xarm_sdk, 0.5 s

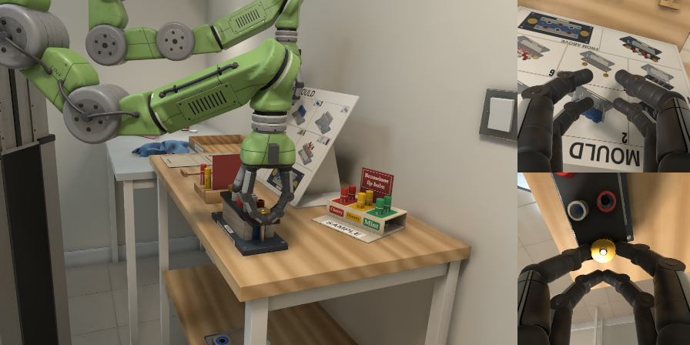R 534 -188 76, 0 0 -100, 95 30 0, 22, tips 16 -19 145, 18 19 146, -18 4 146, -18 -7 146. L 524 281 234, 0 0 -100, -65 76 0, 23, tips 18 19 147, 18 -20 146, -18 -19 146, -18 19 146. Base. Camera 601 -901 346, -11 96 -26, 99 12 4
right.set_servo_cartesian([534.3, -188.1, 76.0, 179.9, 0.2, 107.7])
right.set_gripper_position(147)
right.move_thumb(16.2, -19.0, 145.4)
right.move_index(18.4, 18.8, 145.8)
right.move_middle(-18.4, 3.8, 146.5)
right.move_ring(-18.4, -6.9, 146.0)
left.set_servo_cartesian([524.2, 281.3, 234.4, -180.0, -0.1, -139.7])
left.set_gripper_position(154)
left.move_thumb(18.2, 19.3, 146.5)
left.move_index(18.4, -19.6, 146.2)
left.move_middle(-18.4, -19.2, 146.5)
left.move_ring(-18.4, 19.3, 146.3)
base.move(0.0, 0.0, 0.0)

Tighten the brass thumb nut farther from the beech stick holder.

right.set_servo_cartesian([533.9, -188.7, 75.8, 179.8, 0.1, 107.1])
right.set_gripper_position(241)
right.move_thumb(17.1, -27.8, 145.9)
right.move_index(18.4, 27.0, 146.1)
right.move_middle(-18.4, 15.3, 146.3)
right.move_ring(-18.4, -19.2, 146.1)
left.set_servo_cartesian([524.3, 281.1, 234.4, -179.9, -0.1, -139.7])
left.set_gripper_position(153)
left.move_thumb(18.2, 18.7, 146.5)
left.move_index(18.4, -19.8, 146.2)
left.move_middle(-18.4, -18.9, 146.7)
left.move_ring(-18.4, 18.9, 146.4)
